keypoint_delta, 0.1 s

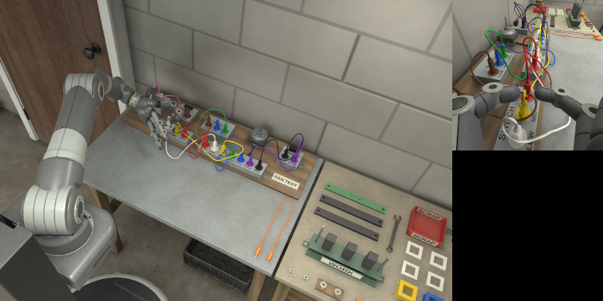R -127 1179 1117, 90 35 -27, -28 0 -96, 19, tips 0 -23 158, 30 122 159, 0 20 160, -30 124 157. Base. Camera 1289, 5 77 64, 100 -6 0

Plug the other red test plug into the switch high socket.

R498459505478540490478539500t500501500i500504497m500500500r500500500 B500500500
